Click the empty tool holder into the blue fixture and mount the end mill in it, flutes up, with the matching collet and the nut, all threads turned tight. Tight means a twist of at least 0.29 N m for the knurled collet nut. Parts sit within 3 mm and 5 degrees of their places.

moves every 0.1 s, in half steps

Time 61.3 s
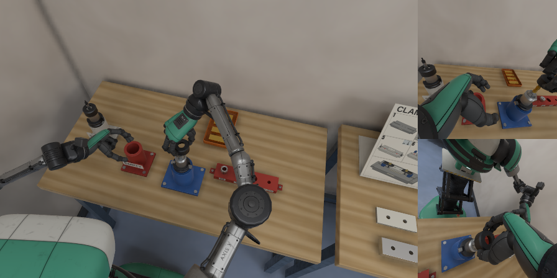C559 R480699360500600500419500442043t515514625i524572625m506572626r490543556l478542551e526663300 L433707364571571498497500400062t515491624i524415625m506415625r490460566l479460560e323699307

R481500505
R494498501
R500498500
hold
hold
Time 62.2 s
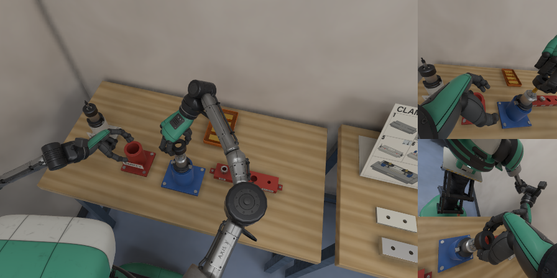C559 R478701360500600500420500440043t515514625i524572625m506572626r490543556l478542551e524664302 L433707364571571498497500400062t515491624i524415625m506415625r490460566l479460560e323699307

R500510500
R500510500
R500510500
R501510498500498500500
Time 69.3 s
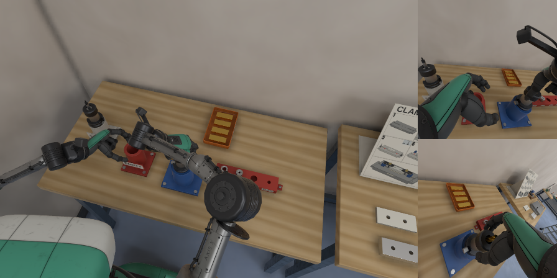C559 R480715362500600500590500544057t516508625i524580626m507580626r490543557l478541552e517641296 L433708364571571498496500400062t515491624i524415625m506415625r490460566l479460560e323699307

R497496500503388500500t499502500m500504500r500498506l501498505
R497496500503388500500r500499503l500500503e586510441
R498498499503388500500m500499500r500500502l500500503
R498498499503392500500t500501500r500500502l500500502e572530445
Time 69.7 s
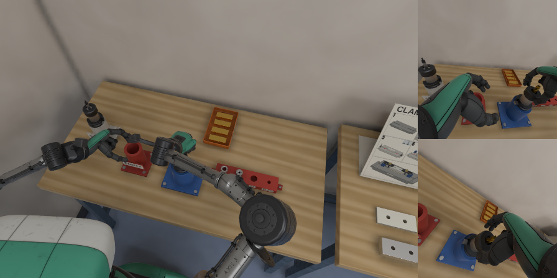C559 R479715362500600499529501596060t515509625i524584626m507584626r490540562l478540557e534643285 L433707364571571498496500400062t515491624i524415625m506415625r490460566l479460560e323699306

R498498499503396500500
R500498500504404501500r500500502
R502498501504412501500r500500502l501500501
R501498498503418500500
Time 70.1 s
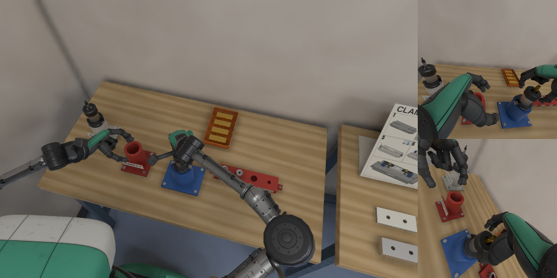C559 R478715362501600500458500591059t515510625i524584626m507584626r490540565l478540559e544651278 L433707364571571498497500400062t515491624i524415625m506415625r490460566l479460560e323699307

R501498498502418501500l500499501
R501500498500416500500
R503502500500410500500
R500502497500398500500e472544552
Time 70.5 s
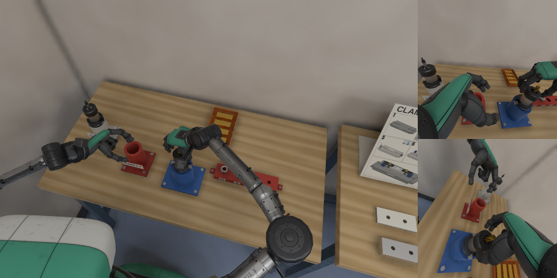C559 R478715361501600500412501548059t515510625i524584626m507584626r490540566l478539560e545662282 L433707364571571498497500400062t515491624i524415625m506415625r490460566l479460560e323699307

R499502494500390500500l501500500
R499502494500388500500
R499504494498388499500e422518576
R501502496500388497500
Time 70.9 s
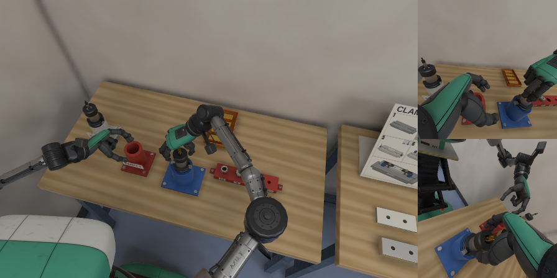C559 R478715361500600501405500469059t515510625i524584626m507584626r490540566l479539560e533668296 L433707364571571498497500400062t515491624i524415625m506415625r490460566l479460560e323699307

R501502496500388497500e402500565
R501504496500388497500
R500500497500412497500
R500500497498456496500
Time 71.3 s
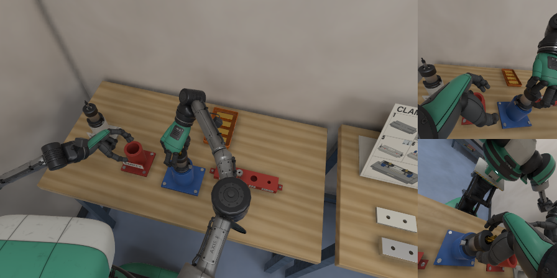C559 R479715360499600501453500412059t515510625i524584626m507584626r490540566l479539560e515669307 L433707364571571498497500400062t515491624i524415625m506415625r490460566l479460560e323699307

hold
hold
hold
R500498500500504500500t500505500i500496500m500494500
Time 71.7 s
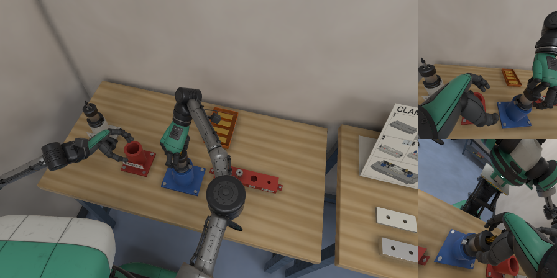C559 R479715360500600500458500409059t515510625i524584626m507584626r490540566l479539560e513669307 L433707364571571498496500400062t515491624i524415625m506415625r490460566l479460560e323699307

R500498500500508500500t500511500i500490500m500488500
R500500500500512500500t500512500i500489500m500487500
R498500499500522500500t500498500i500494500m500494500e518498494
R498498499499556502500t500499499i500497499m500498499
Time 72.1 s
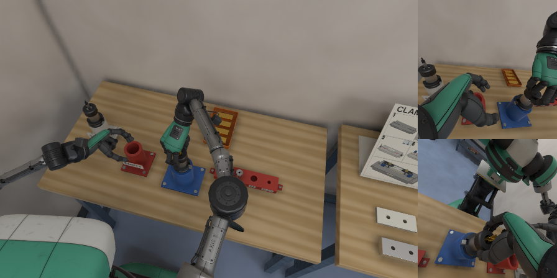C559 R479715360500600500451500413045t515513625i524574626m507573626r490540566l479539560e515669307 L433708364571571498496500400062t515491624i524415625m506415625r490460566l479460560e323699307

R497498500499590502500t501507499i500497499m499496498l500500499e578500460
R500496503499608502500t502515498i499495499m499495498r500500497l500500497
R500496503500612503500t502518498i499493499m500493498e595488430
R500494503500612503500i499492499m500492498r500500497l501500497
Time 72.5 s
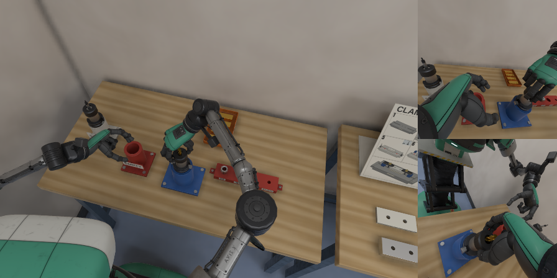C559 R478715361501600500405501470043t514514624i524573625m506573625r490540563l479539557e533668296 L433707364571571498496500400062t515491624i524415625m506415625r490460566l479460560e323699307

R500494503499610504500t502517498i499490498m500491498r500500497l501501497
R500494503502608504500t502516498e558472431
R499492504502606504500r500500497l500500498
R499492504502598504500r500500497l500500498e520442452 Le500502500
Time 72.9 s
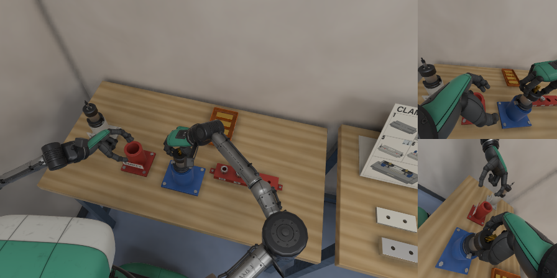C559 R478716361501600499408501538043t514515624i524572625m506572626r491540561l479540554e545662282 L433707364571571498496500400062t515491624i524415625m506415625r490460566l479460560e323699306

R500492503502588504500e503434467
R499492502500582503500
R499494502500580503500r499501498l500501499
R499494502499580502500e482470506
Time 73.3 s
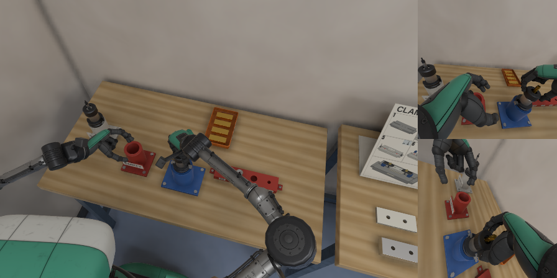C559 R478716362500600500457500590043t514514624i524572625m506572626r490540558l479540552e544650278 L433707364571571498496500400062t515491624i524415625m506415625r490460566l479460560e323699307

R499494502499588502500e478486521
R499496502499600502500t504518497i499492498r500502499l500501499
R499496502499608502500
R499496502498610499500e425468558
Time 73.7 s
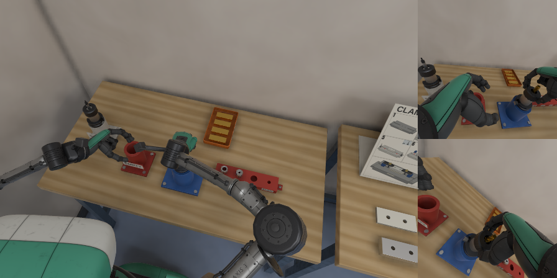C559 R479715362499600500526501597043t513514624i524571625m506572626r490542556l478542551e537646284 L433707364571571498496500400062t515491624i524415625m506415625r490460566l479460560e323699307

R500498500498612499500
R498498499497612500500e414486559
R498498499497612500500
R498500499497612500500e413504551
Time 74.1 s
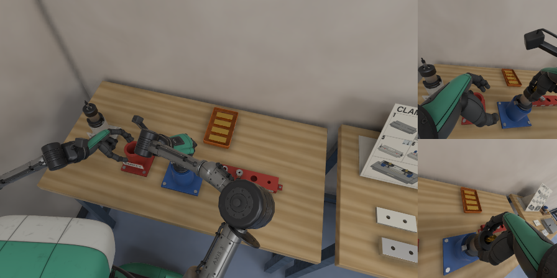C559 R480715362500600501588500547043t513514624i524571625m506572626r490543556l478542551e520643296 L433707364571571498497500400062t515491624i524415625m506415625r490460566l479460560e323699307

R500500497496612502500
R498500496496612502500t506517498e432526540
R498500496496612502500
R498500496496612502500
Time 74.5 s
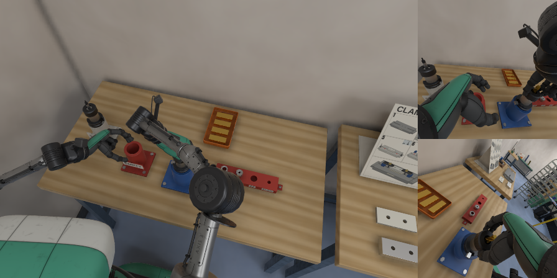C559 R480715361501600501598500478043t514514624i524572625m506572626r490543556l478542551e506647304 L433707364571571498497500400062t515491624i524415625m506415625r490460566l479460560e323699306

R497500498496586505500
R498500499498542503500
Re495504503
R500500500499502502500
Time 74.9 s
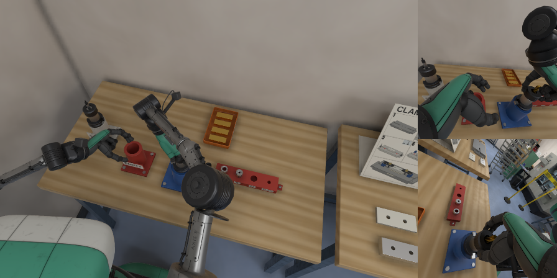C559 R480715361501600501576500435043t515514624i524572625m506572626r490543556l478542551e502652307 L433707364571571498497500400062t515491624i524415625m506415625r490460566l479460560e323699306

hold
hold
R498502499499498502500t502509499i499495499m500495499
R498502499499488502500t501500500i500500501m500499500
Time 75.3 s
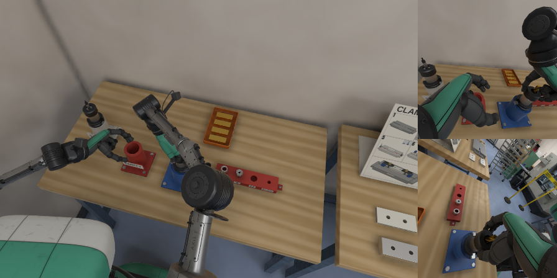C559 R480715361501600501576500435043t515514624i524572625m506572626r490543556l478542551e502652307 L433707364571571498497500400062t515491624i524415625m506415625r490460566l479460560e323699307

R500502500499452502500t500499500i500501500m500501500e513476487
R500502503499412502500t499499500i500501500m500502500
R499500502500392500500t499498500i500502500m500502500
R497498500501388498500t499498500i500503500m500502500
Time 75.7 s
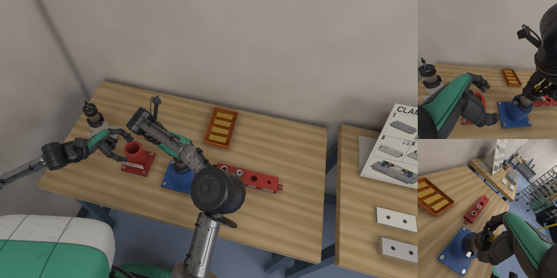C559 R480715362500600500600500494049t515512625i524575626m506575626r490543556l478542551e508646303 L433707364571571498496500400062t515491624i524415625m506415625r490460566l479460560e323699307

R497496500501388498500t500495500i500509500m500510500r500500503l500500502e559466458
R499496502501388498500t500498500r500499504l500499503
R499498502501388498500m500506500r500497504l501497504e577488449
R497498500503388500500t500501500r500498505l501498505
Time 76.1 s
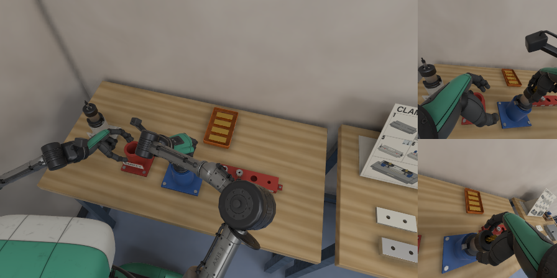C559 R480715362500600500571500570060t515509625i524583626m506584626r490540561l479539555e522641293 L433707364571571498496500400062t515491624i524415625m506415625r490460566l479460560e323699307

R497498500503390500500t500501500m500499500r500499505l500500503e582512443
R498496499503392500500m500499499r500501503l500500503
R500496500503394500500r500500502e569530445
R500500500503398500500r500500502
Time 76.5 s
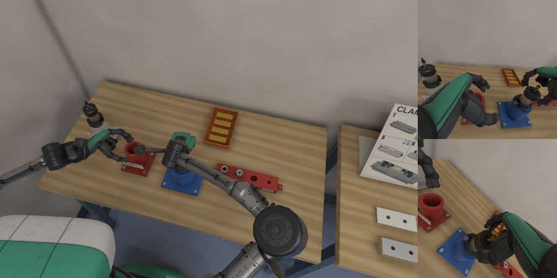C559 R479715362501600500499500600059t515510625i524583626m506583625r490540565l479539559e538645282 L433708364571571498496500400062t515491624i524415625m506415625r490460566l479460560e323699307

R502500501503406500500l500500501
R502498501502414501500
R502498501500418500500
R503500500500418500500
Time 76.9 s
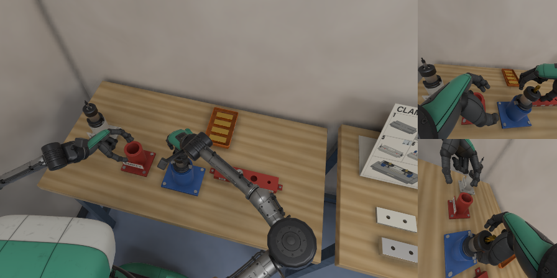C559 R478715361501600501438500579059t515510625i524583626m506583625r490540566l478539559e545654278 L433707364571571498497500400062t515491624i524415625m506415625r490460566l479460560e323699307

R503502500500418500500
R503502500499412502500
R500502497498400499500e472544552
R498504496498390499500
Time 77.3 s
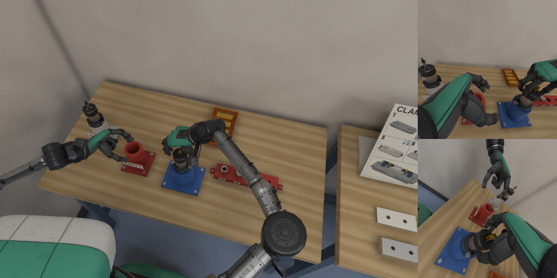C559 R478715361501600501402501520059t515510625i524583626m506583625r490540566l478539559e544665284 L433707364571571498497500400062t515491624i524415625m506415625r490460566l479460560e323699307

R498502496498388499500e434524576
R498502496498388499500
R499502494498388499500e411506570
R499504494498388499500
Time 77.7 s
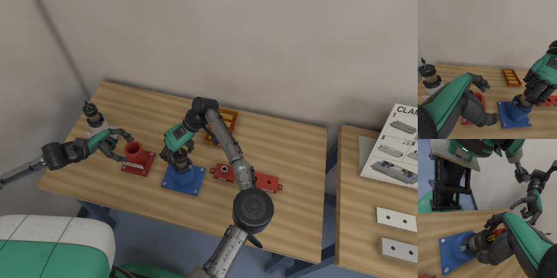C559 R479715360500600501419500441059t515510625i524583626m506583625r490540566l478539559e528669299 L433707364571571498497500400062t515491624i524415625m506415625r490460566l479460560e323699307

R501502496500386497500
R499500494498412496500
R500500497497456498500
R501500498
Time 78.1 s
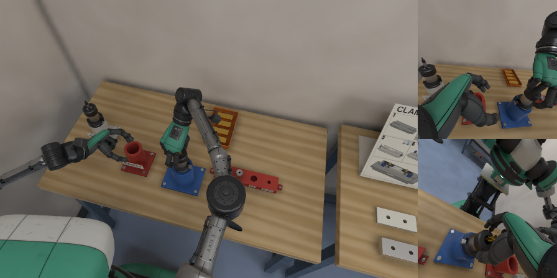C559 R479715360499600500458500409059t515510625i524583626m506583625r490540566l478539559e513669307 L433707364571571498496500400062t515491624i524415625m506415625r490460566l479460560e323699307

hold
hold
R500498500501504498500t500505500i500495500m500495500
R498498499501508498500t500511500i500489500m500489500e508492496
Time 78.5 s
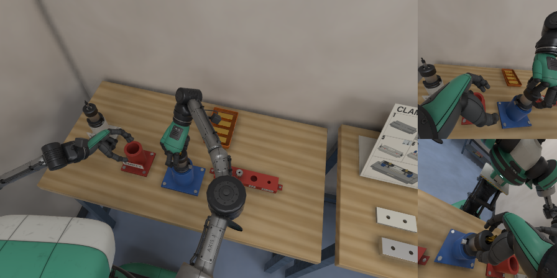C559 R479715360500600500457500410056t515511625i524582626m506582625r490540566l478539559e513669307 L433707364571571498496500400062t515491624i524415625m506415625r490460566l479460560e323699307

R498500499500512500500t500511500i500488500m500488500e511492493
R500498500499522502500t500501500i499501500m500501500
R500498500499556502500t501507499i499503499m500503499r500500498l501500499
R497498500499590502500t502512498i499499499m500499499r500500497l501500497
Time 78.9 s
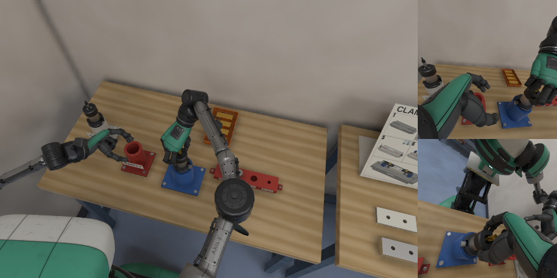C559 R479715361501600501431501427047t513514624i523576625m506577625r490540565l479539559e518669305 L433708364571571498496500400062t515491624i524415625m506415625r490460566l479460560e323699307

R500496500499608502500t502515498i500495499m500496499r500500497e596496441
R500494500498612503500t503518497i500492499m500493499r500500497l501500497
R498494499499612504500m500493499r500500497
R498494499500610503500i499491499m500492499r500500497l500500498e574482426
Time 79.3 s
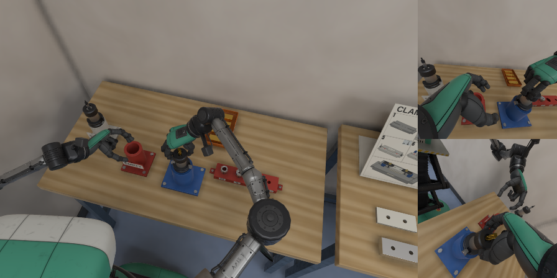C559 R479716361501600500400501500043t513517624i524575625m506575625r490540561l479539555e537668292 L433707364571571498496500400062t515491624i524415625m506415625r490460566l479460560e323699307

R499492502500608503500r500500497l500500498
R499492502502606504500l500500498e542458438
R499492502502598504500m500493498r500501497l500501498e521438448
R497492500502588504500
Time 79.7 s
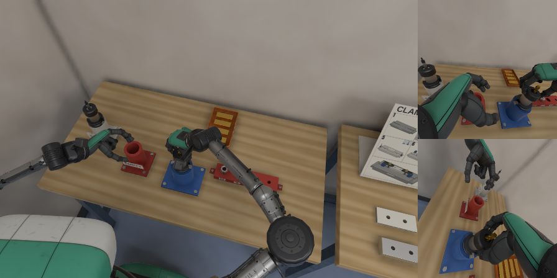C559 R479716361501600499427501568043t514516624i524574625m506574625r491540558l479540553e546659280 L433707364571571498496500400062t515491624i524415625m506415625r490460566l479460560e323700307

R497492500500582503500
R496492502500580503500r499501499l500501499
R496494502500580500500e482466506
R497494500500586500500e478484521
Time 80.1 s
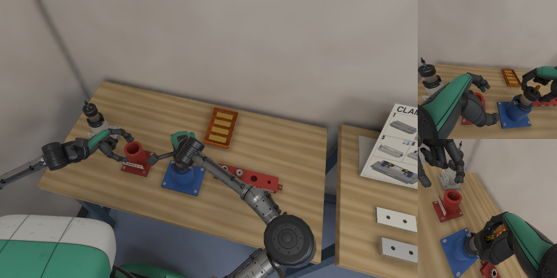C559 R479716362500600499478501598043t513516624i524574625m506574625r490541557l478541551e543649278 L433707364571571498496500400062t515491624i524415625m506415625r490460566l479460560e323699307

R499494502499598502500t504518497r500502499l500501499
R499496502499608502500
R499496502498612499500e424466560
R499496502498612499500
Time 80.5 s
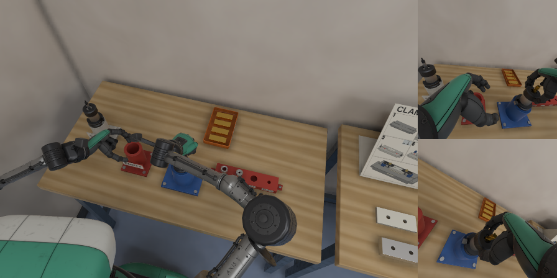C559 R480716362499600500554501584043t512516624i524574625m506574625r490543556l478542551e533645287 L433707364571571498497500400062t515491624i524415625m506415625r490460566l479460560e323699307

R499496502498610499500
R500498500497610500500e415500558
R500498500497612500500t505518497e412498550
R500498500497612500500
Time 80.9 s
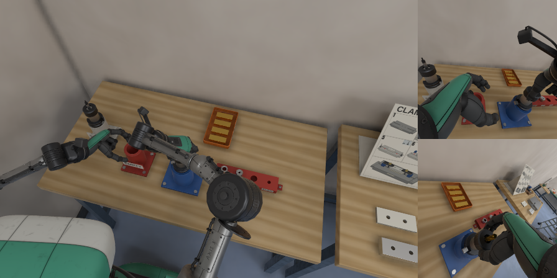C559 R480715361500600501598500519043t512516624i524574625m506574625r490543556l478542551e516643298 L433707364571571498497500400062t515491624i524415625m506415625r490460566l479460560e323699307

R501498498497612500500e431526542
R501500498496612502500
R500500497496612502500
R500500497496586502500e466526517
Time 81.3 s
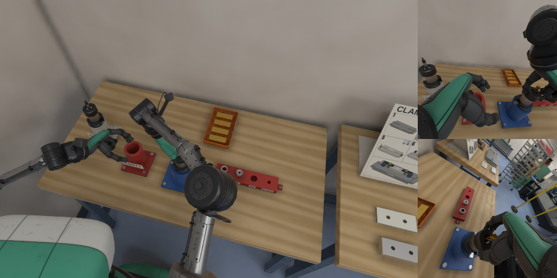C559 R480715361501600501582500442043t513516624i524574625m506574625r490543556l478542551e504651306 L433707364571571498497500400062t515491624i524415625m506415625r490460566l479460560e323699307

R501500498499542502500
R501498498499512502500
hold
hold
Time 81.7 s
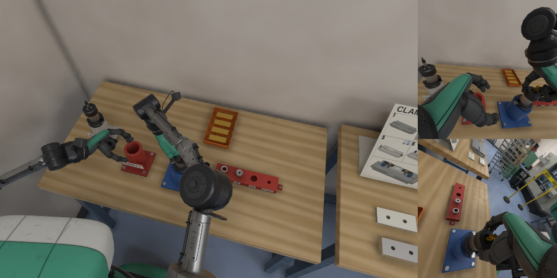C559 R480715361501600500575500434043t514516624i524574625m506573625r490543556l478542551e501652307 L433708364571571498497500400062t515491624i524415625m506415625r490460566l479460560e323699306

R503500500499498502500t502509499i499496499m500497499
R500500500500488500500t499500500i500499500m500499500
R502500501502450501500t500499500i500501500m500501500
R500500503502410501500t500499500i500502500m500502500e529464480
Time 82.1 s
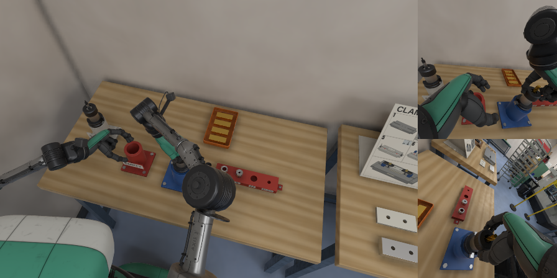C559 R480715361500600501589500455047t514514624i524575625m506575625r490543556l478542551e503650306 L433707364571571498496500400062t515491624i524415625m506415625r490460566l479460560e323699306

R498498503501392498500t500498500i500502500m500502500
R496498502501388498500t500497500i500503500m500503500
R496496502501388498500t500495500i500507500m500507500r500498504l500499503e562466458
R497496500501388498500t501498500m500507500r500499503
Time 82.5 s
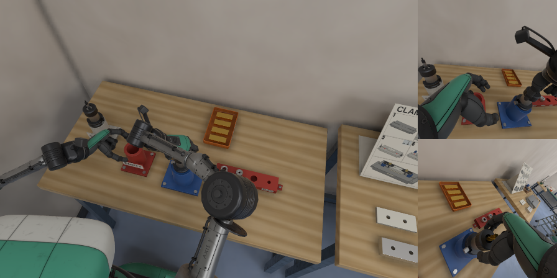C559 R479716362500600500594500535056t514510624i523581625m506581625r490542558l478541552e513642299 L433707364571571498496500400062t515491624i524415625m506415625r490460566l479460560e323699307

R498496499501390498500m500504500r500498507l501498506e575484448
R500498500503390500500l500499503
R500498500503390500500r500500504l500500503e583510441
R498498499503390500500r500500502l500500502
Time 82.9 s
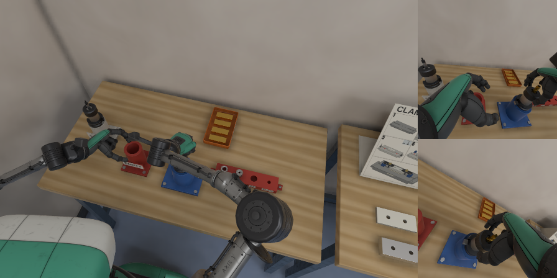C559 R479715362500600500538500593058t515510624i523583625m506583625r490541564l478540557e530641288 L433707364571571498496500400062t515491624i524415625m506415625r490460566l479460560e323699307

R498498499503394500500r500500502e571530447
R501498498503398500500
R503498500503406500500l501500501
R503500502502414501500
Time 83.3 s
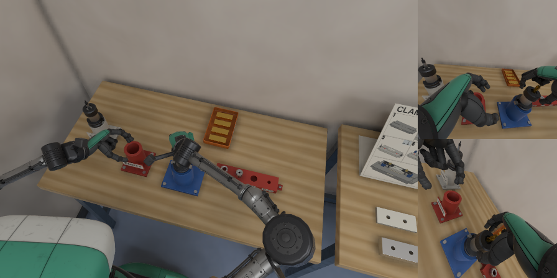C559 R478715361501600500473500596058t515510624i523583625m506583625r490541565l478540558e543649278 L433707364571571498497500400062t515491624i524415625m506415625r490460566l479460560e323699306

R503500502500418500500
R504500501500418500500l500499501
R503502500500418500500
R501502498500410500500
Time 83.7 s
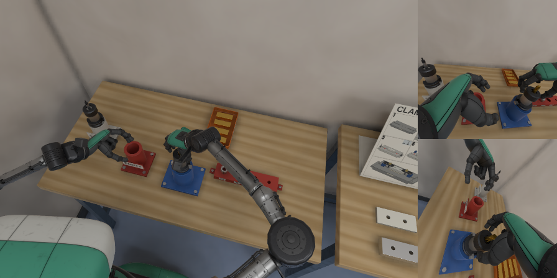C559 R478715361501600501417501556058t515510624i523583625m506583625r490541566l479539560e546659279 L433707364571571498497500400062t515491624i524415625m506415625r490460566l479460560e323699307

R500502497498398499500
R500502497498392499500e454536563
R500504497497390500500
R500502497498388499500e422514576
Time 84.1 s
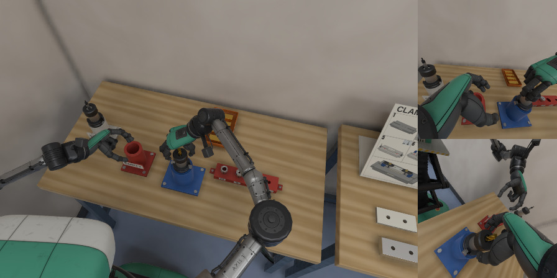C559 R478716361500600501402500479058t515510624i523583625m506583625r490541566l479539560e538668292 L433707364571571498497500400062t515491624i524415625m506415625r490460566l479460560e323699307

R499504494498386499500
R501502496500386497500e401502566
R501502496500388497500
R500500497500414497500
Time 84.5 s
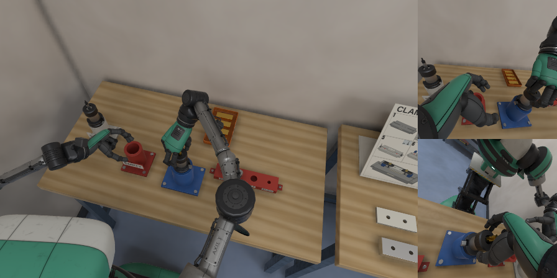C559 R479715360499600501448500415058t515510624i523583625m506583625r490541566l479539560e518669305 L433707364571571498497500400062t515491624i524415625m506415625r490460566l479460560e323699307

R498500496497456498500
hold
hold
hold
